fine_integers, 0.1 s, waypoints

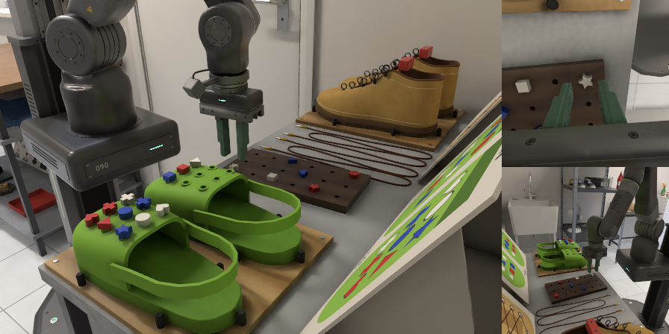R 388 99 45, 0 0 -100, -98 -22 0, 29. Camera 926 -365 365, -65 61 -45, 70 72 -4
38777,9866,4476,-24503,19630,51,2892

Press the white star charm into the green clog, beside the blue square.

38828,9817,4505,-24432,19724,32,2892
